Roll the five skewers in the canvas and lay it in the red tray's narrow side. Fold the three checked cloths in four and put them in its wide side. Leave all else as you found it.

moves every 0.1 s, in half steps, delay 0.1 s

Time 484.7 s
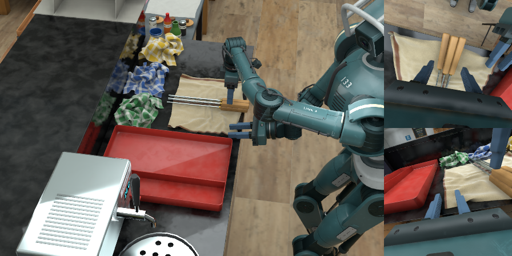C542 R532835619403520514515500599034e614847677 L534825655500600500486500401066e557775583

L475496488502500516495
L460500477503500517495
L445502470503500517500
R500504500 L433502464502500518496
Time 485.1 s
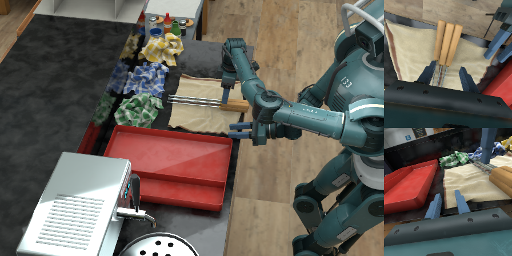C542 R532835619403520514514500599034e614847677 L527823651489599502486500401057e556773579

L426502459502500518500
L419502455503500517496
L416502453505500518500e491496460
L417502455504500519495e494494462
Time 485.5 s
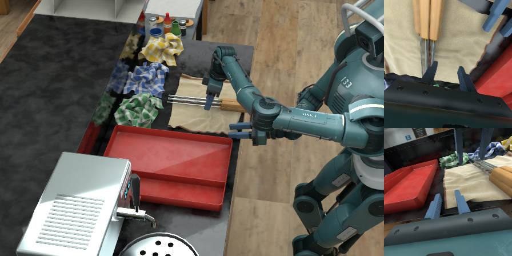C542 R532835619403520514514500599034e614847677 L511824641476597503486500401049e554773571

L418500457502500518500
L423502460502500518496
L432504466504500519500
L445504475505500518496
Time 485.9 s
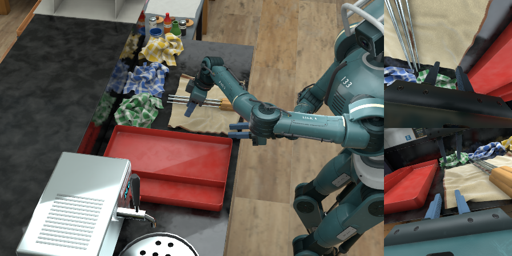C542 R532835619403520514514500599034e614847677 L494824631462592505486500401040e553773565

L456504482503500517500
L471510490
L478516493
L483524496
